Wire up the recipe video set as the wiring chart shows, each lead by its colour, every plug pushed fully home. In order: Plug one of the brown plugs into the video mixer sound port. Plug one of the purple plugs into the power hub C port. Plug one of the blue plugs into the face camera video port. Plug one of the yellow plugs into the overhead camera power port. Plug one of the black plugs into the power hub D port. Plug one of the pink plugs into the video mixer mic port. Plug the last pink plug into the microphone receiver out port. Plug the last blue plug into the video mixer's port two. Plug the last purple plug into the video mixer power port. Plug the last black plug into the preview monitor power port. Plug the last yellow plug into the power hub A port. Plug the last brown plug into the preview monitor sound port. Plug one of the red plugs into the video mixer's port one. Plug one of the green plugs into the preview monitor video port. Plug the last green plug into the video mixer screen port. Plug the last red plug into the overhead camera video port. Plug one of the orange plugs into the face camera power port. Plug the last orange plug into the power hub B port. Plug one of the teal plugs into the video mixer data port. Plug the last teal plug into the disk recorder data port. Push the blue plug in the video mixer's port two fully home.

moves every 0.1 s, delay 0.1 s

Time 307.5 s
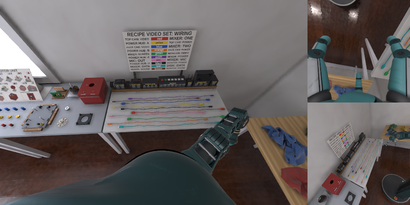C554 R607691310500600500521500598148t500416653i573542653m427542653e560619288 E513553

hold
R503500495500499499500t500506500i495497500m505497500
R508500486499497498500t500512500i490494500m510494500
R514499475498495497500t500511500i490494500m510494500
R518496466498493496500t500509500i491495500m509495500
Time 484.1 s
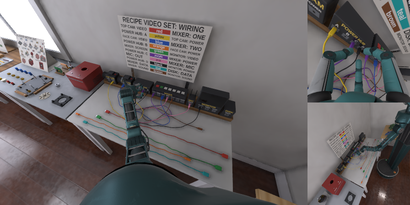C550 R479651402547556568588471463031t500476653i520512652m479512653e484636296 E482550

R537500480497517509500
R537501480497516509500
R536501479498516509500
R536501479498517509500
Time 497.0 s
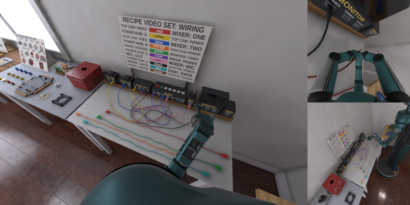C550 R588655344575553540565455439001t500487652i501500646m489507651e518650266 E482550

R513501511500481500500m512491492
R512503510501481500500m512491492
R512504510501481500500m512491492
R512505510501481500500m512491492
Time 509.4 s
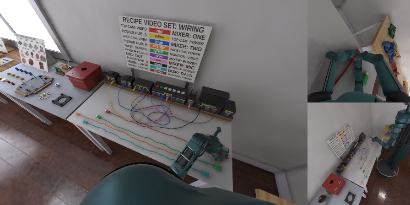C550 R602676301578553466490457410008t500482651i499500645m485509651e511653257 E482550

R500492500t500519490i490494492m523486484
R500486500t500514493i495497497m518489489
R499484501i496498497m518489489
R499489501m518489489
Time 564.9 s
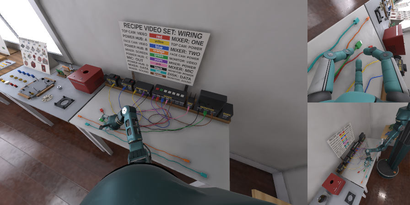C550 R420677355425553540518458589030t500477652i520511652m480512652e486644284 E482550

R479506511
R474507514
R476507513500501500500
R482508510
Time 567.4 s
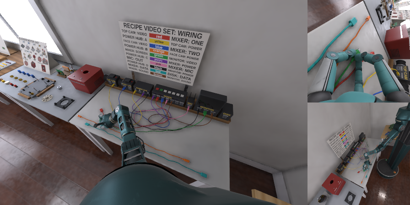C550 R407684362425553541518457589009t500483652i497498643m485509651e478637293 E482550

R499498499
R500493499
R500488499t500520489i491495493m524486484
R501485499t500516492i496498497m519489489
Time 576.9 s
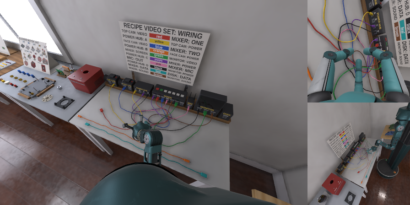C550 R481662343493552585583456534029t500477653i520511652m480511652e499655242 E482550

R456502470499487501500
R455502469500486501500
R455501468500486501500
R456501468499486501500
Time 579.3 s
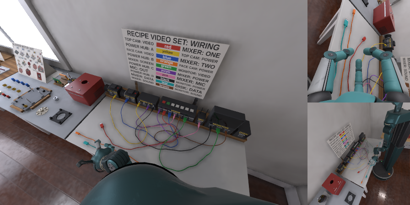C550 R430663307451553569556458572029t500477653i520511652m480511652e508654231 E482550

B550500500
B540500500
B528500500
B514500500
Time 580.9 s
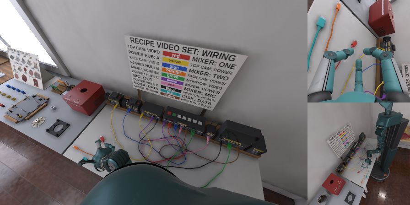C550 R430666308451553569555458572029t500477653i520511652m480511652e507654234 E482550

R495523511
R496520509
R497514507
R498508504
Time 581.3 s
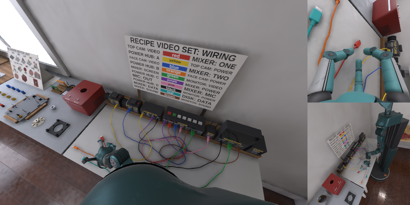C550 R428676313451553569555458572029t500477653i520511652m480511652e506654235 E482550

R499504502
hold
hold
R500500500
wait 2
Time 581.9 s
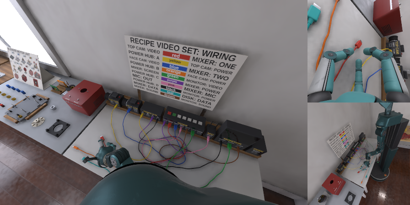C550 R427677314451553569555458572029t500477653i520511652m480511652e505654236 E482550

R493503509
R486505519
R482506524
R483506523
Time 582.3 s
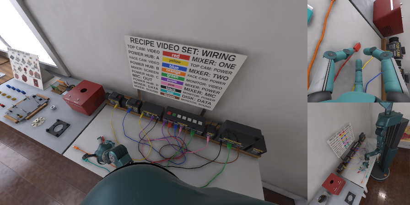C550 R423679319451553569555458572029t500477653i520511652m480511652e502655240 E482550

R488508516
R493509509
R497509504
R499507501
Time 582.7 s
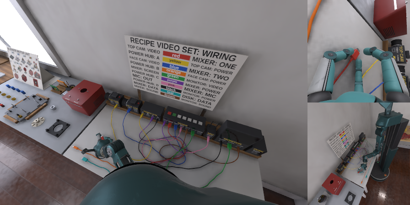C550 R419682325451553569555458572029t500477653i520511652m480511652e497655246 E482550

hold
R501503500t500499500
R501503500t500503500i498499500m502499500
Rt500505500i496498500m503498500
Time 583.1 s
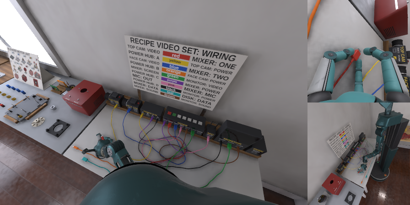C550 R418684325451553569556458572028t500478652i520511652m481511652e497655246 E482550

hold
Rt500499500i496498500m499501501
Ri496498500
Rt500499500i496498500
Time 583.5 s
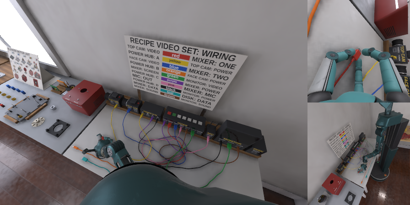C550 R419684325451553569555458572022t500481652i516509652m483510652e497655246 E482550

Ri496498500
Ri496498500
Ri496498500
Rt500508496i491495494m510494495
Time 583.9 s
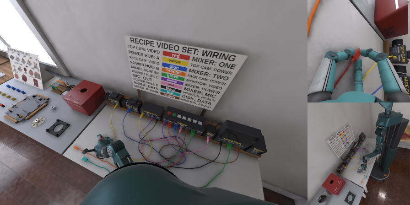C550 R419684325451553569555458572019t500480652i511506652m482510652e497655246 E482550

Rt500517492i481489486m521488488
Rt500523487i476486480m528484481
Rt500519490i486492489m524486485
Rt500521488i489493491m526485482
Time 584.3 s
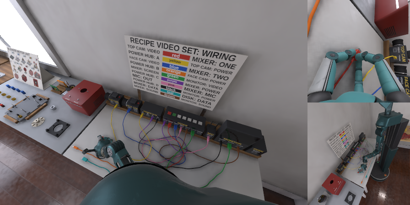C550 R419684325451553569555458572008t500483651i499499644m485509651e497655246 E482550

R500500500
R500497500
R500492500t500519490i492495494m523486485
R500486500t500515493i497498498m518489489
R500484499m518489489
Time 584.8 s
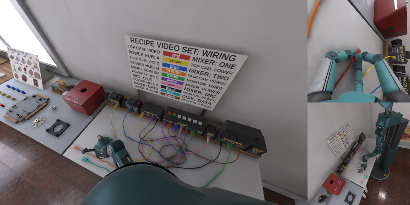C550 R419682325451553569555458572008t500483651i498499644m485509651e497655246 E482550

R500489499m518489489
Ri497498498m518488489
hold
hold
R499493506500503501500m518488489
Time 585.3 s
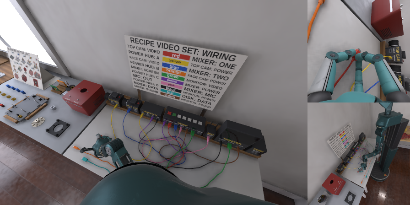C550 R419678325451553569555458572008t500482652i499499644m484509651e497655247 E482550

R498485512500507501500m518488489
R497479518501511500500m518488489
R497477524502514500500m518488489
R497479530502517501500m518488488
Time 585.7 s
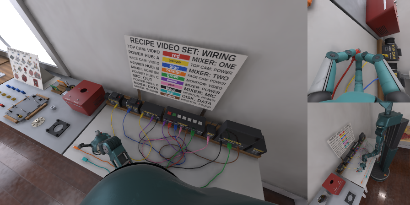C550 R418673330457552574562458566008t500482652i499499644m484509651e494655250 E482550

R496482533501518501500m518487489
R496487535501518500500i497498499m518487489
R496490537501518500500t500518491i495497497m520486487
R497493537501518501500t500516491i496497497m519486487
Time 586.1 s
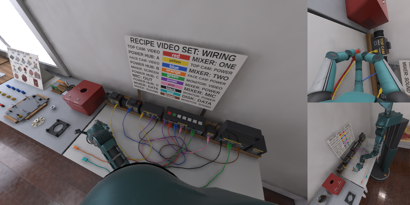C550 R417665344477551583577457547008t500482652i499499644m484509651e485653259 E482550

R497495537501518500500t500519490i494496495m522485485
R498498536501518500500t500521488i491495493m524483482
R498500536501518500500i490494492m525482481
R499505536500518500500m525482481
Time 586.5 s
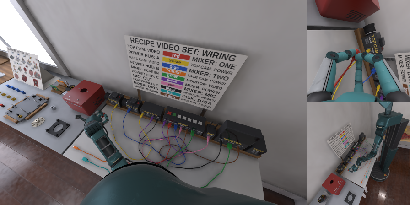C550 R416663360501549587587457524008t500483652i498499644m485509651e475648269 E482550

R500508534499518500500t499522488m525482482
R502511530499516500500m525482482
R502512524499513500500m525482482
R503510517499510501500i491494493m525482482
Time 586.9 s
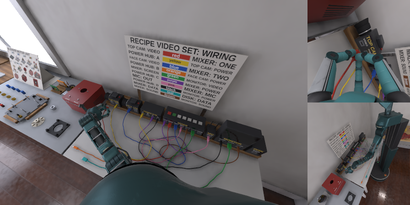C550 R417666374523550584590457501008t500483652i498499644m485509651e465640279 E482550

R503506511500506501500m525482482
R502504506500503500500t499519489i493496495m522483484
R501502503500502500500t499515492i498499499m517486489
R500501502t499515492m517486489
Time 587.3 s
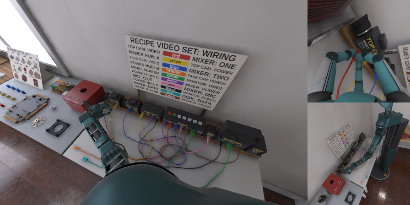C550 R418669380532550580590457491008t500483652i498499644m485509651e461635284 E482550

Rt499515492m517486489
Rt499515492m517485488
Rt499515492m517485488
Rt499515492m517485488
Rt499515492m517485488
Rt499515492m517485488
Rt499515492m517485488
Rt499516492m517485488
R501500502t499516492m517485488
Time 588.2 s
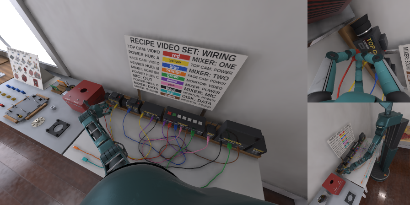C550 R418669380533550580590457490008t500483652i499499644m484509651e461635284 E482550

R501500504499501500500t499516492m517485488
R501499506t499516492i499499499m517485488
R501499506t499516492m517484488
R502499506t499516492m517484488
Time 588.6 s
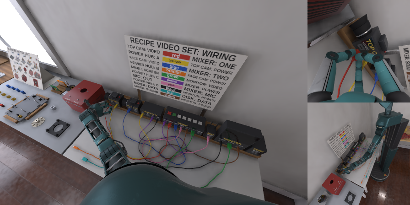C550 R418669382533551579590457490008t500483652i499499644m484509651e460634286 E482550

R502500505t499516492i499499500m517484488
R502500505t499516492m517484488
R502500505t499516492m517484488
R502499505t499516492m517484488
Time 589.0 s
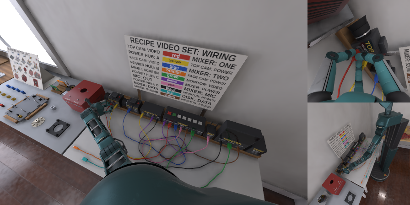C550 R419669384533551579590457490008t500483652i499499645m484509651e460633287 E482550

R503500505t499517491i497498498m518483486
R504501506t499519489i495497496m521482484
R505501507t499521488i492495494m523481482
R505501508t499522487i491495494m524480481
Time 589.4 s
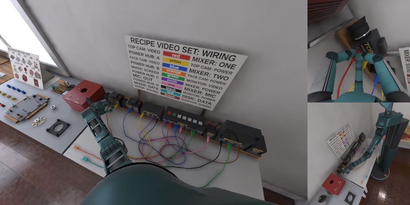C550 R420669386533551579590457490008t500483651i499499645m485509651e460632289 E482550

R506502509t499522487m524480481
R506502510t499522488i492495494m524480481
R507502512501501500500t499521488m524480481
R508502512t499521488m524480481
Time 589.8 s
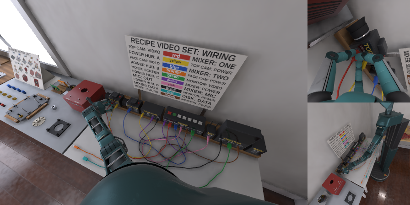C550 R420669387533551579590457490008t500483651i499499644m485509651e460632290 E482550

Rt499521488m524480481
R506502509i488493491m526485483
hold
hold
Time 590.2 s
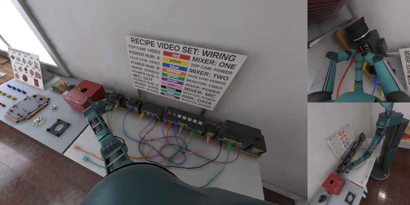C550 R421669388533551579590458490008t500483651i498499644m485509651e461631291 E482550

R502501503
R500501499t500516492i491495493m520488488
R500501499t500506498i497498498m507496497
R500500499t500499500i500500499m500500499
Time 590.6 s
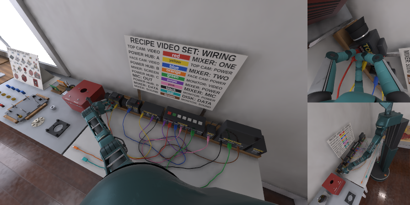C550 R420669386533551579590458489008t500483651i499499645m484509651e460632289 E482550

Rt500499500i501501500m499500500
R500501500t500499499i502501500m499501499
Rt500499499i503502500
Ri502501500m499501499
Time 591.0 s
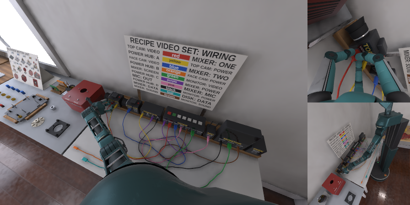C550 R420669386534551579590457489011t500480651i500500644m482510651e460632289 E482550

Rt500499500
R499500499m499500500
hold
R500499499t500501500m500500501
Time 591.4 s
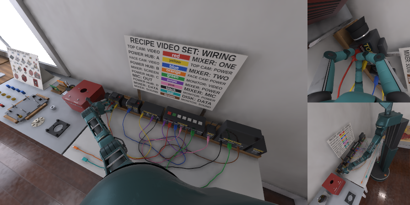C550 R420669386534551579590457489012t500479651i501501644m482511651e460632289 E482550

R500497497t500502500
R499494495
R497490493m501499500
R496485490m502499500
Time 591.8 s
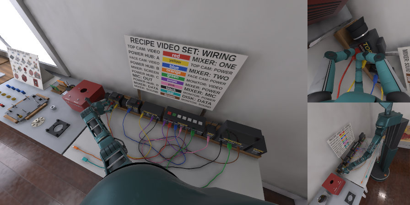C550 R419667384534551579590458489012t500480651i501501644m481511652e460632287 E482550

R495480488i506503503m501499500
R495479486500499500500t500500501i515509508m500500501
R494488484500495499500i512507507m501500500
R493499481500490499500t500505498i501500501m508495496
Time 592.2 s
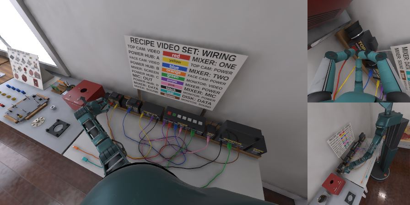C550 R417659379532551580590458491017t500481652i510506649m482510652e460634285 E482550

R491504476499485499500t500501500i502501501m502499500
R491505472499483499500t500499501i504502502
R491505471500482500500
R491506471500482500500m498501501
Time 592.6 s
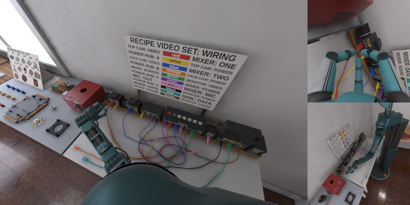C550 R413661368514551585589456511018t500482652i514508652m485509652e465641278 E482550

R491505471499482500500
R491505472499482500500
R492505472500482500500
R493505471500482500500
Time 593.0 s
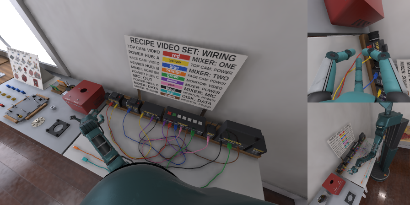C550 R408663356491552585583457535020t500481653i516509653m484509652e472647270 E482550

R493505471500482499500
R493505472500482500500
R492505472499481500500
R493506472499481500500
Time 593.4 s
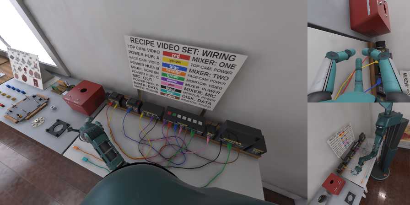C550 R405665343468552580570456556020t500481653i516509653m484509652e479650264 E482550

R493506471500482500500
R493506471500482500500
R493507472499482500500
R494508472499482500500
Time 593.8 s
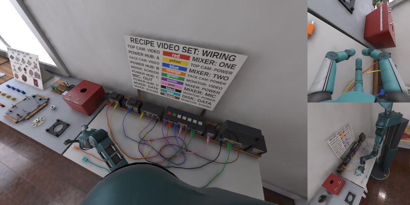C550 R401668330448552568552456574021t500481653i516509653m484509652e483652260 E482550

R494509472500481501500
R494510472500481501500
R494511473499482500500
R495512474499482500500
